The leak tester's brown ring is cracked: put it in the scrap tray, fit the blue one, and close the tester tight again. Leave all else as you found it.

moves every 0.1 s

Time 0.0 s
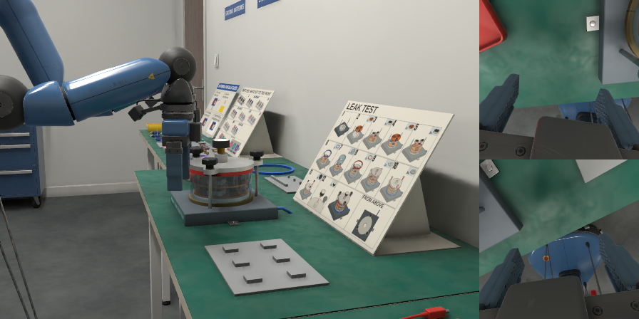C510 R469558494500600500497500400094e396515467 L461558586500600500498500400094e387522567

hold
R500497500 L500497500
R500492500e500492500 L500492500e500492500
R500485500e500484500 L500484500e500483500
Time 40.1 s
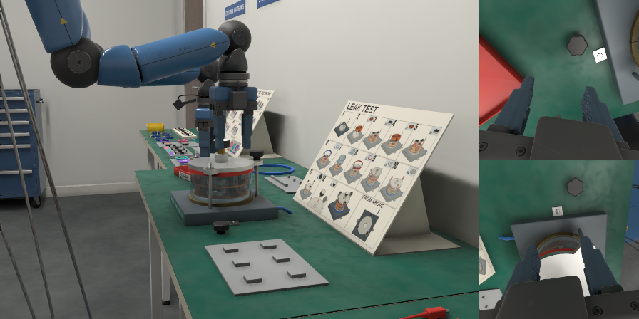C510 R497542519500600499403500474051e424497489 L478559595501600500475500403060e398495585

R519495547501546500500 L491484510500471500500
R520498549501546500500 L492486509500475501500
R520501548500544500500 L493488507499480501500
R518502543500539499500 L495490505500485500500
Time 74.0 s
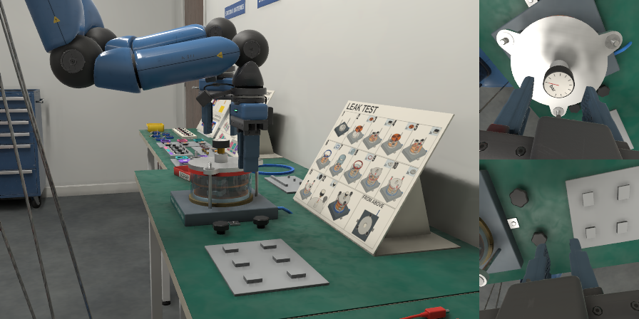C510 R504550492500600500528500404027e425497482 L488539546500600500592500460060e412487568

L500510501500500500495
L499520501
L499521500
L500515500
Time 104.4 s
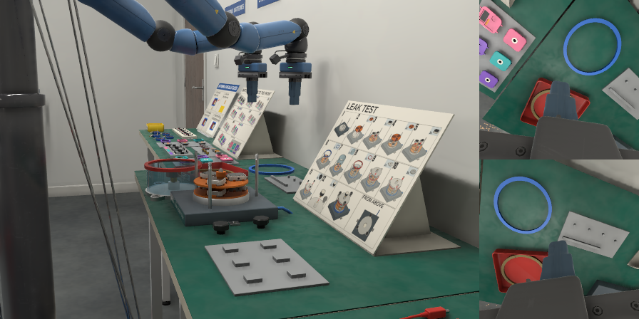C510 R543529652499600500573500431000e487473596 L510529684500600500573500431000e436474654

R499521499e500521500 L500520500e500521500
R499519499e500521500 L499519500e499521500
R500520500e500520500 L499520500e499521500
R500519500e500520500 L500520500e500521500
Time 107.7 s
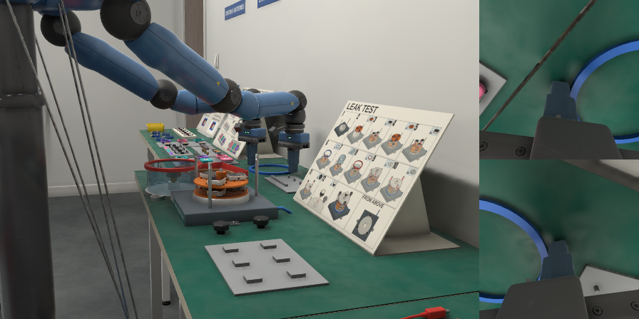C510 R544585654500600500572500431000e488518598 L510585687500600499573499431000e436520656

R499503499 L500503499
R498501501 L502501498
R497500503 L503500496
R496500504 L504500496
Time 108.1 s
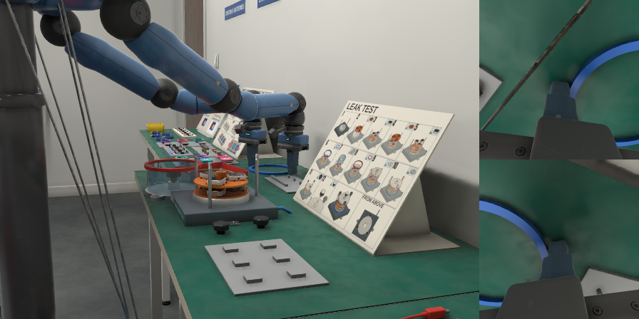C510 R543586655500600500572500431000e488518598 L511586686500600499573499431000e437519656

R496500504 L504500497
R496500503 L503499497
R496500504 L503499496
hold
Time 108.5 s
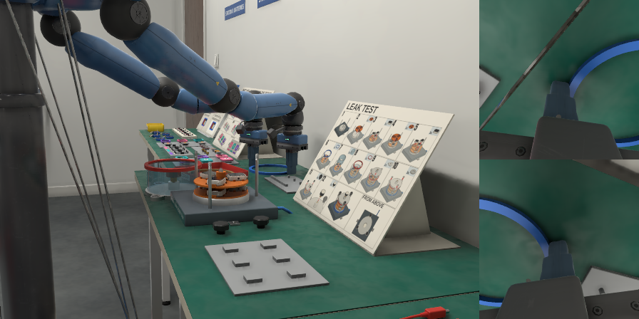C510 R543586655501600499572499431000e487518598 L511586685500600500573500431000e438518656

hold
hold
R496497504 L503497496
R496493504 L504492496
R495490504 L504489495
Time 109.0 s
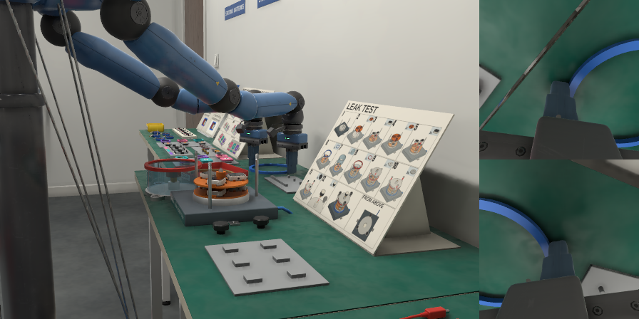C510 R543584655501600499572498431000e487518598 L511584686499600500573501431000e438518656

R495489504 L503488495
R495491504 L504490495499501499500
R495494504 L504493496
hold
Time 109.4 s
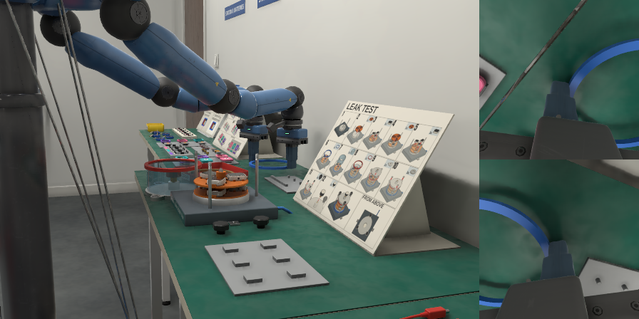C510 R543581655501600499572498430000e487519598 L511581686499600501572501431000e438518655

hold
hold
R495498504 L504497495
R495494504e500495501 L504493495e500495499
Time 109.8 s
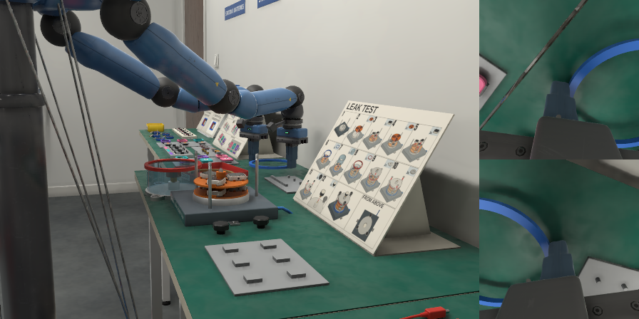C510 R543580655501600499572498430000e487519598 L511581686499600501572501431000e438518655

R496490504e500489501 L504488495e500489499
R496485504e500484501 L504484495e500484499
R495481504e499482501 L504480495e500482499
R495477504e499481501 L504475495e500481499
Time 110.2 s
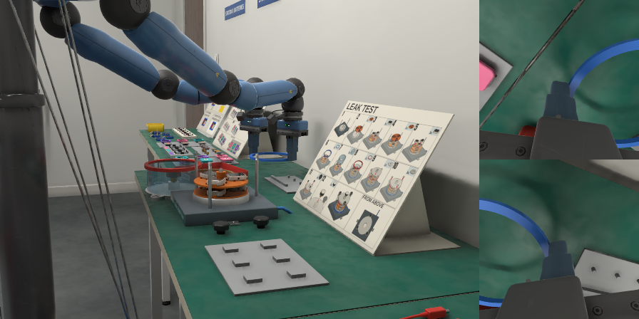C510 R543573655501600499572498430000e487512598 L511573686499600501572501431000e438512655

R495475504e499481501 L504473495e500481499
R495477504e499481501 L504477495e500481499
R495480504e499481501 L504479495e500481499
R495480504e499480501 L504479496e500481499
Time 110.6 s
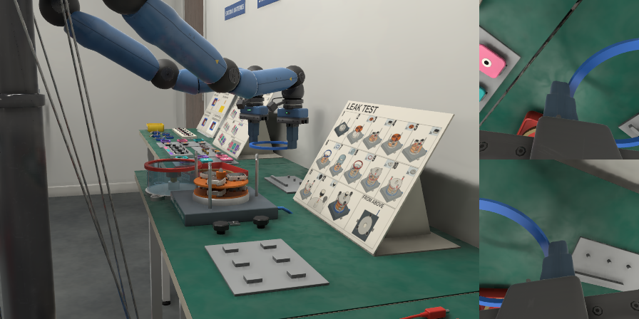C510 R543563655501600499572498430000e487504598 L511563685499600501572501431000e438504655

R495481504e499480501 L504480496e500480499
R495480504e499480501 L504479495e500480499
R495479504e499479501 L504477495e500480499
R496479504e500479501 L504478495e500480499
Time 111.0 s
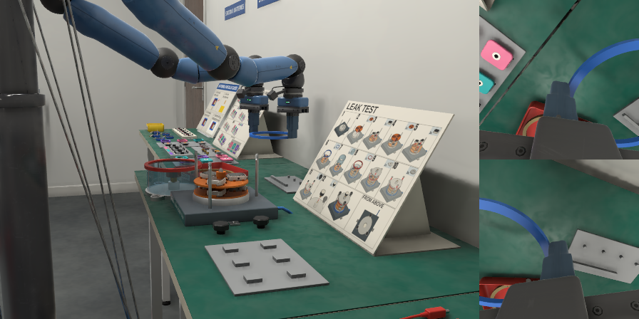C510 R543554655501600499572498430000e487495598 L511554686499600501573501431000e438495655

R496479504e500479501 L504478495e500480499
R495480504e499480501 L504479495e500480499
R495479504e499480501 L504478496e500480499
R495480504e499480501 L504479496e500480499
